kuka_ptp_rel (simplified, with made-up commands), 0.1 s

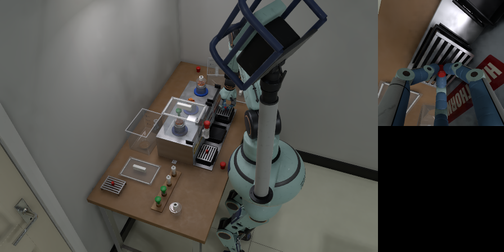R joints 60 49 108 26 20 -87, 239 -411 799, 8 1 -100, 100 5 8, 8, tips 0 -12 146, 11 7 147, -10 6 146. Torso joints 308. Base. Camera -87 936 2078, 26 -64 -72, -93 -36 -2

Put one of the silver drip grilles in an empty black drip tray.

PTP_REL {A1 -0.02, A2 0.33, A3 -0.12, A4 0.25, A5 -0.19, A6 -0.25}
GRIP(0.0)
